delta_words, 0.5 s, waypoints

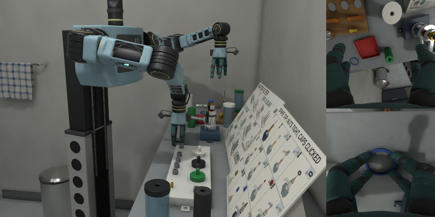R 68 446 1193, 0 100 0, 15 0 99, 31, tips 19 -23 131, 19 24 131, -19 24 131, -19 -24 131. L 282 183 1441, 0 100 0, -40 0 -91, 112, tips 19 66 131, 19 -66 131, -19 -66 131, -19 66 131. Base. Camera 464, 0 24 97, 100 0 0

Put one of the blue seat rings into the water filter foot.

R right 1 up 35 near 10 tipaway 0 close 15t500510497i500482495m500482495r500516495 L right 0 B500500500
